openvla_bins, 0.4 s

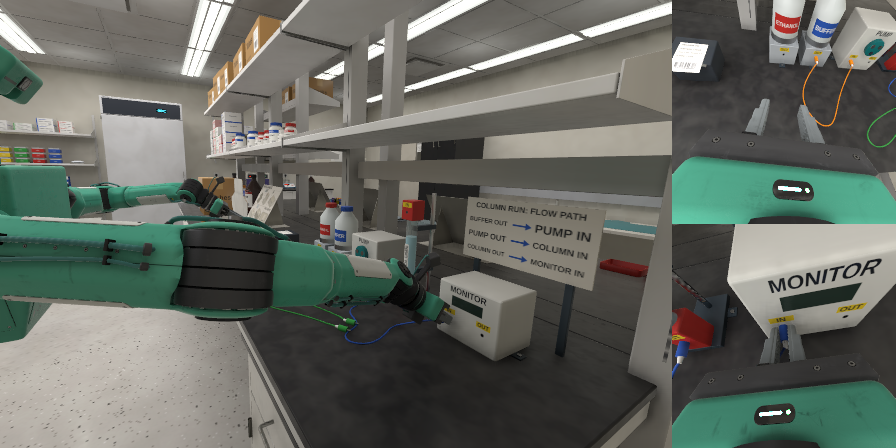R 254 220 733, 70 50 50, 49 16 -85, 13. L -361 -16 1194, 78 49 39, 35 17 -92, 43. Base. Camera 1293, 2 -98 -18

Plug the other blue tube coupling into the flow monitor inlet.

127 128 128 128 128 129 69 128 128 128 128 128 128 99 128 128 128
